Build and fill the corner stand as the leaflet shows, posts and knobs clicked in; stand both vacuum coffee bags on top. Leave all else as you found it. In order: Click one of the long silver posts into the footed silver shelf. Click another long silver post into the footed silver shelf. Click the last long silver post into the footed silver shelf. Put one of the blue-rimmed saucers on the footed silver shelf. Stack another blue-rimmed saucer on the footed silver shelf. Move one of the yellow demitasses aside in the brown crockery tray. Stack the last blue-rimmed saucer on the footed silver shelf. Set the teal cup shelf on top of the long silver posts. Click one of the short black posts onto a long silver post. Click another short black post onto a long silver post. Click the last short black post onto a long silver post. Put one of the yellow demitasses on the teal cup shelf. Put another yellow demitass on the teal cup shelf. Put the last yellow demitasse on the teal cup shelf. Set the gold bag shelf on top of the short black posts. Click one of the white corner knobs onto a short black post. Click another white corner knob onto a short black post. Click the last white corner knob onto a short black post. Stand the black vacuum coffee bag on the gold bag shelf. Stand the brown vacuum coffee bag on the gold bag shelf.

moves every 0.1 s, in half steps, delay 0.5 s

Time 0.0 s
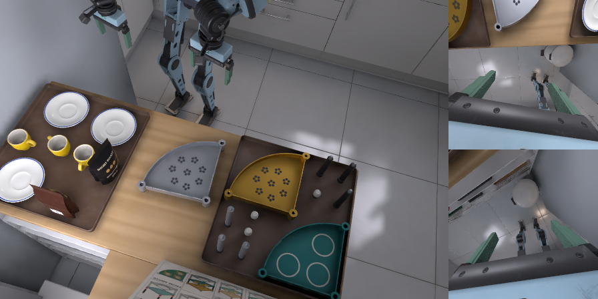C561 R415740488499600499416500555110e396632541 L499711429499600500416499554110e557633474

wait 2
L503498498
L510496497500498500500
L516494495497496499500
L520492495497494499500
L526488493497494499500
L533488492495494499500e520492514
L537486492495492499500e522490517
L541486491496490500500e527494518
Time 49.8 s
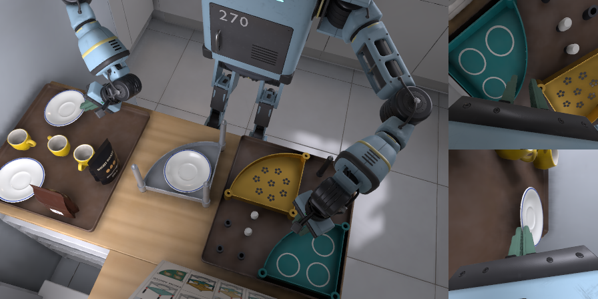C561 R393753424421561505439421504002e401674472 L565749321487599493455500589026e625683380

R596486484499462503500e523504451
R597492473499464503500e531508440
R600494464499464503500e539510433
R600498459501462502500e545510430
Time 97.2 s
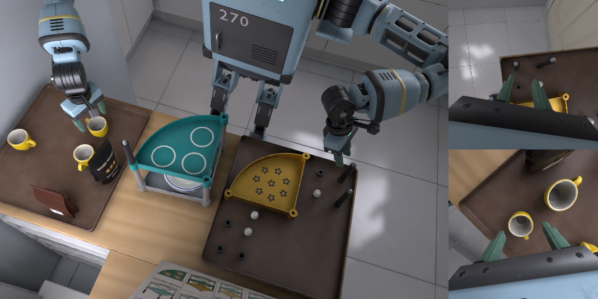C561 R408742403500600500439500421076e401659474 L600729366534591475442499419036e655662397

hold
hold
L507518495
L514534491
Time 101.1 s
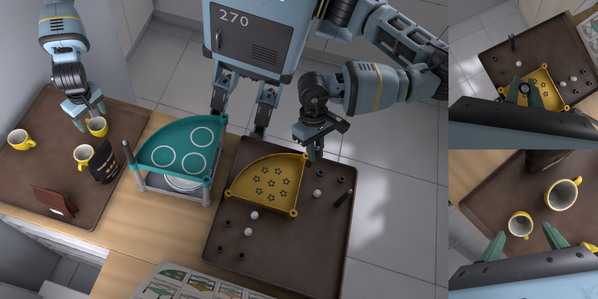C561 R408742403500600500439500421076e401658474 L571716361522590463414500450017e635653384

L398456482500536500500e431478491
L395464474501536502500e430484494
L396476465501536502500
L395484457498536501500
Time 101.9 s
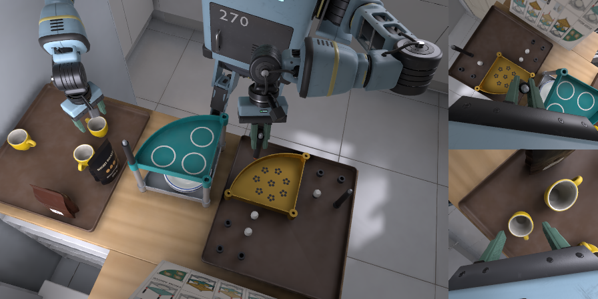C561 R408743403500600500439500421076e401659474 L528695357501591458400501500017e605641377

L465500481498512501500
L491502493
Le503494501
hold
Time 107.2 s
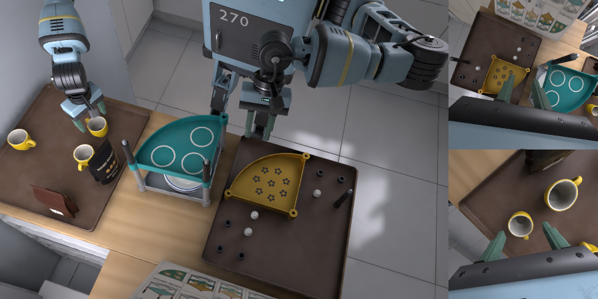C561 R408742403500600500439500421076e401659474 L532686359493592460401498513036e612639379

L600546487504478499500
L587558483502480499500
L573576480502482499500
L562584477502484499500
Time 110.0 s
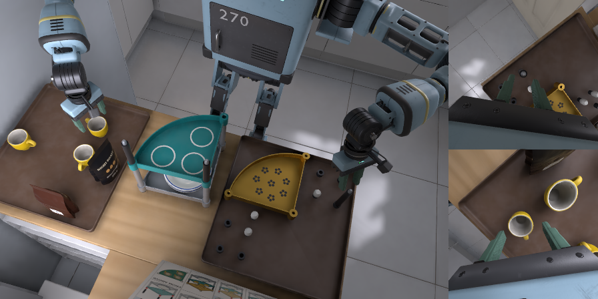C561 R408742403500600500439500421076e401659474 L600730346513594468408499461036e659664401

L506536487
L504522492
hold
hold
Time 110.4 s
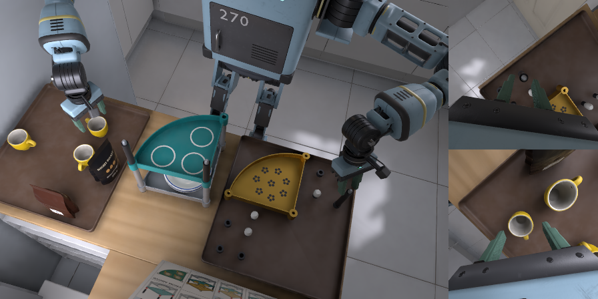C561 R408742403500600500439500421076e401659474 L601736344513594469408500461036e658666400

L501500502499500498464
hold
hold
hold
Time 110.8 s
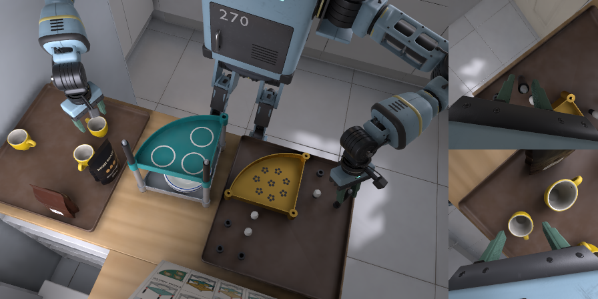C561 R408742403500600500439500421076e401659474 L602744342513594469408500461036e656668399

hold
hold
L497480499
L492458501501504502500
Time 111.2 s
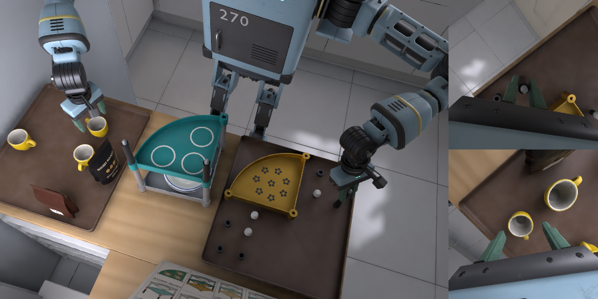C561 R408742403500600500439500421076e401659474 L602744342514594469408500461018e656668399

L472450510501512502500e500482500
L447452517500520500500e490480489
L426450525500526500500e480480480
L416446526500532500500e474478475
L415448529500534500500
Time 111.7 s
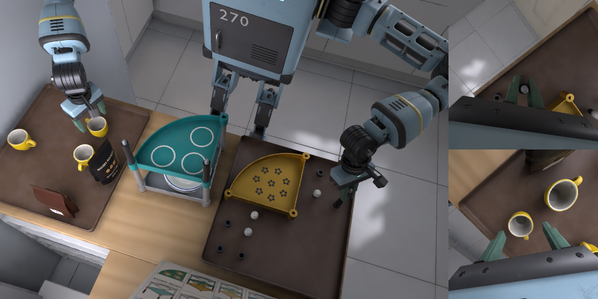C561 R408742403500600500439500421076e401659474 L602741342513594468408500462017e656667399

L411446530500534500500
L414446531500532500500
L411446530502532499500
L413448530502532499500e449464470
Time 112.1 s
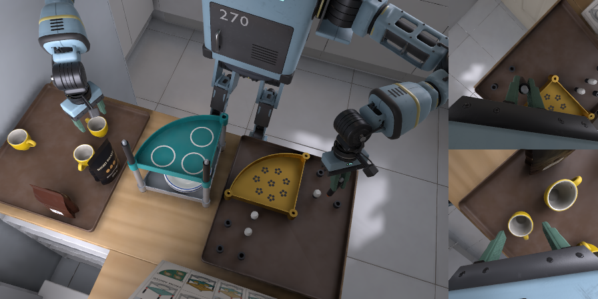C561 R408742403500600500439500421076e401659474 L590730346508594467403500477017e654663397

L411448530500534500500e445462471
L412446532500534500500e444464474
L414450531500534500500e442468474
L412446532501534502500e439464479
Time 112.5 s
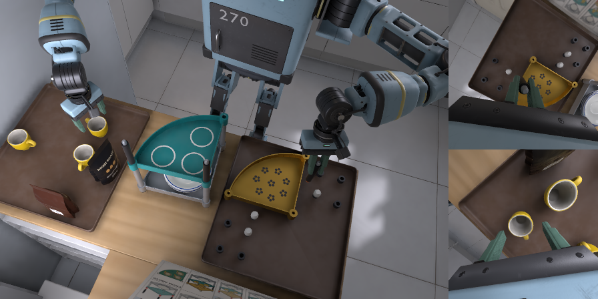C561 R408742403500600500439500421076e401659474 L571718353499594466400500502017e647659391

L413450536501532502500
L414454544500534500500
L417466552500536500500
L419474559500536500500
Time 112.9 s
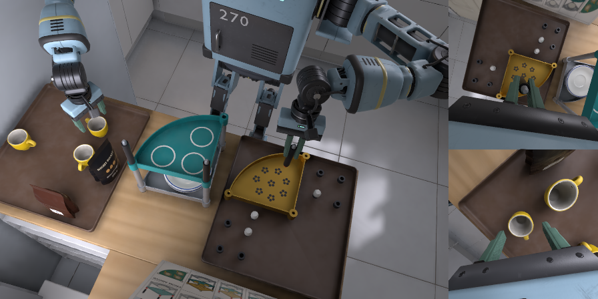C561 R408743403500600500439500421076e401659474 L552707359491594467404501527017e635651384

L425480568500536500500e435478492
L430490577500536500500e437480495
L435496579500534500500e437486495
L445500571501530502500e444492497
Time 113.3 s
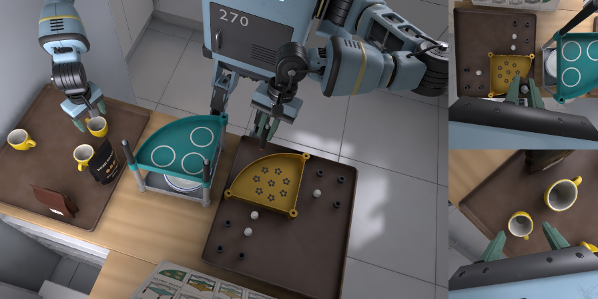C561 R408742403500600500439500421076e401659474 L533697368483594470414500550017e621644380

L458502554502524499500e454498497
L479498529e477496500
L493500509
L500502500501500502500
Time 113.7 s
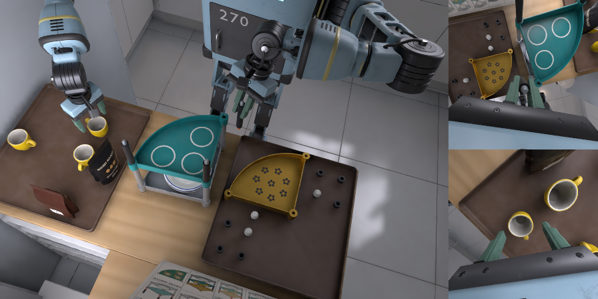C561 R408742403500600500439500421076e401659474 L517693383476594475430501571017e607640378

hold
hold
hold
hold
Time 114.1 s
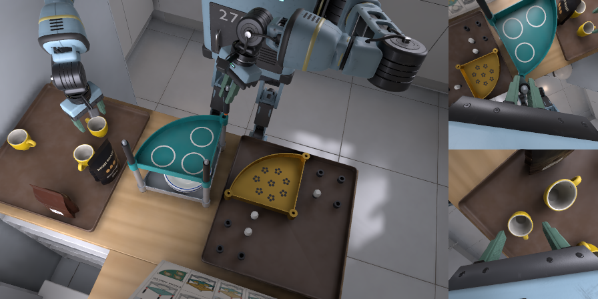C561 R408742403500600500439500421076e401659474 L510693393473594479440501580017e597638378

L497502499
L493506498
L493514498
L497522499
L502526499
L502526499
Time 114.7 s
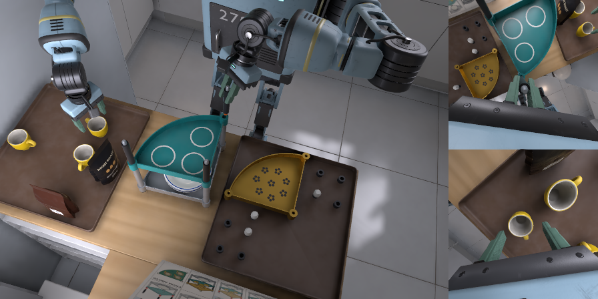C561 R408742403500600500439500421076e401659474 L510693393473594480440500580017e597639378

L500526500
L500526500
L500526500
hold
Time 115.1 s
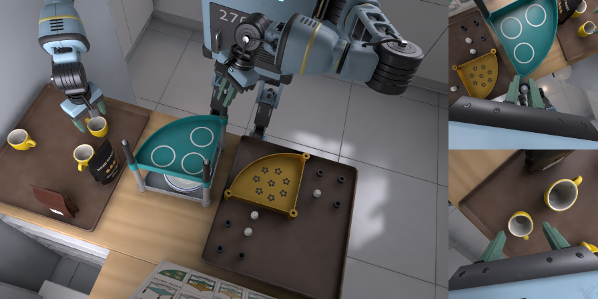C561 R408742403500600500439500421076e401659474 L509697392473594480440500580017e596640377

hold
hold
L499514498
L499504498501500496515
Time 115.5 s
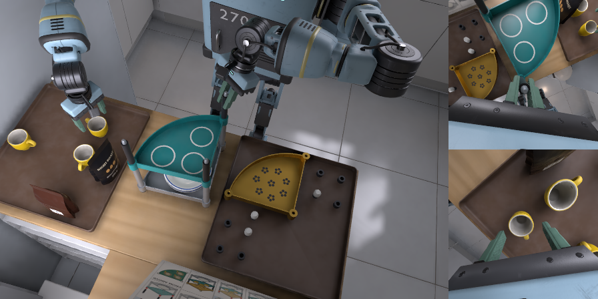C561 R408742403500600500439500421076e401659474 L509699393472594479440500580017e596642377

L500502500
hold
L500498500500500500500
R501502502500498500500 L503492501
R501508504500492500500 L508468505
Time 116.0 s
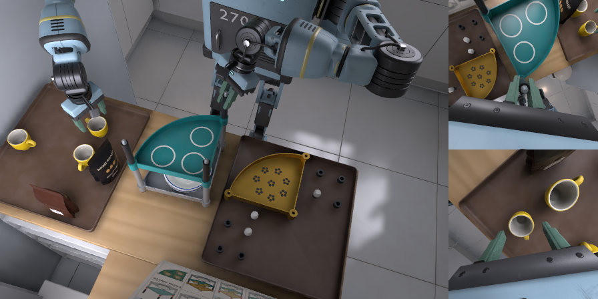C561 R408743403500600500439500421076e401659474 L509699393472594479440500580017e596642376

R500514506500488500500 L517442511500500500494e520464514
R501522508500486500500 L537434519501502497500
R501528508500486500500 L556442524504506494500
R502540506 L580474522509510488500
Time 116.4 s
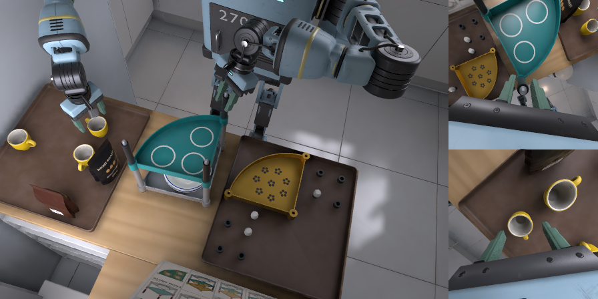C561 R408742403500600500439500421076e400659474 L509700393473594479441500580032e596642376

R500544500 L593510517510512486500
R499546498 L577552502509510488500
R499538498500500500460 L551584483505508492500
R500524500500500500460 L531602474504506492500e526554489
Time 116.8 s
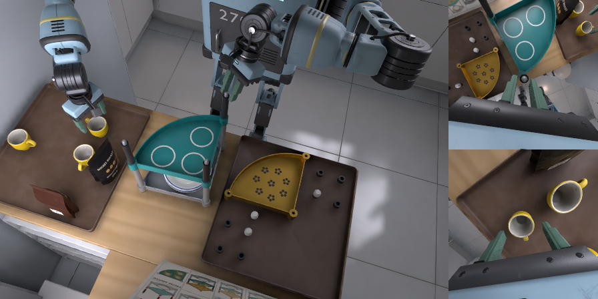C561 R408745404500600500445500417076e400660475 L513689395473594480441500581026e600636379

R500508500500500500460 L519604472504504492500e515554488
R498502501498500501460 L516606469502504495500e514556491
R500502500500500500490 L516604467503504497500e515556495
R500502500500500500490 L518606468503504497500e513556495
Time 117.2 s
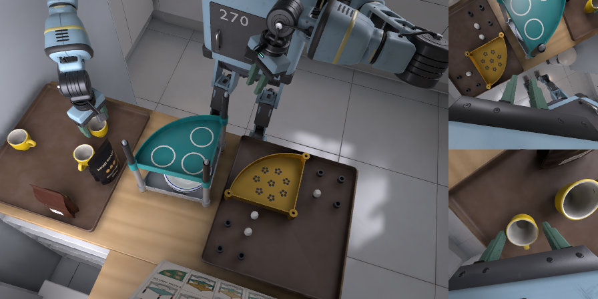C561 R408754404500600500448500415076e401664473 L530690398479597487447500585026e614639380

R500502500500500500490 L519604470502504495500
L519602470501504496500
L516598469501504496500
L514586474
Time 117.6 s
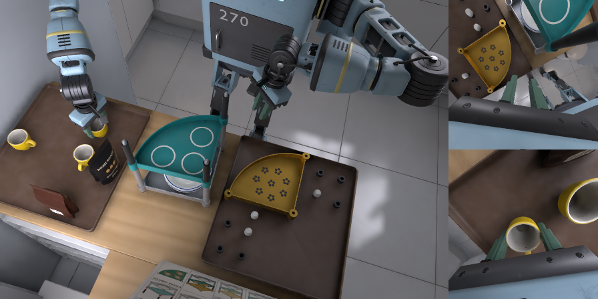C561 R408757404500600500448500415060e401665472 L535712392483598490451501587026e619652377

L512566481501502497500
L507538489
hold
L500500500
